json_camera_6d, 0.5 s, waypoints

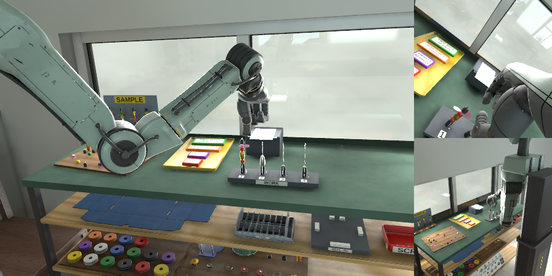R 126 -14 1007, 9 92 38, 30 -39 87, 6, tips 22 38 129, 24 75 130, 8 52 89, -14 48 79. Base. Camera 466, -6 -94 -32
{"arm": {"position": [0.126, -0.014, 1.007], "rotation": [-0.949, -0.040, 0.314, 0.305, -0.386, 0.871], "gripper": 0.006, "thumb": [0.022, 0.038, 0.129], "index": [0.024, 0.075, 0.130], "middle": [0.008, 0.052, 0.089], "ring": [-0.014, 0.048, 0.079]}, "base": [0.000, 0.000, 0.000]}

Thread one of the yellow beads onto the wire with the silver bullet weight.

{"arm": {"position": [-0.056, -0.009, 1.070], "rotation": [-0.904, -0.085, 0.418, 0.418, -0.372, 0.829], "gripper": 0.006, "thumb": [0.023, 0.038, 0.129], "index": [0.024, 0.074, 0.131], "middle": [0.008, 0.052, 0.089], "ring": [-0.014, 0.049, 0.079]}, "base": [0.000, 0.000, 0.000]}
